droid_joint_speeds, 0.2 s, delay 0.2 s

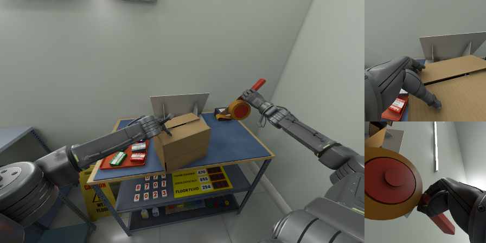R joints -25 79 28 77 31 24 -11, 541 -654 1182, 84 -53 -6, 48 70 52, 16, tips 13 25 104, 16 53 105, 3 53 105, -10 52 102, -23 49 91. L joints 88 0 -90 76 39 -56 109, 607 -196 1079, 20 -57 -80, -98 -13 -15, 81, tips 13 11 103, 18 -87 105, 3 -90 105, -11 -91 102, -23 -88 86. Torso joints 752. Base. Head -27 33. Camera 130 -45 1442, 74 -38 -55, -46 -89 0

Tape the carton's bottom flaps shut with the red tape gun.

[1.24, -0.28, -1.01, -0.33, -0.65, 0.29, 0.43, 0.99, 0.000, 0.000, 0.000, 0.000, 0.000, 0.000, 0.000, 0.000, 0.000, 0.000, 0.000, 0.000, 0.000, 0.000, 0.000, 0.00, 0.00, 0.00, -0.01, 0.00, 0.00, 0.00, 0.00, 0.000, 0.000, 0.000, 0.000, 0.000, 0.000, 0.000, 0.000, 0.000, 0.000, 0.000, 0.000, 0.000, 0.000, 0.000, 0.000, 0.000, 0.000, 0.00, 0.00, 0.00]
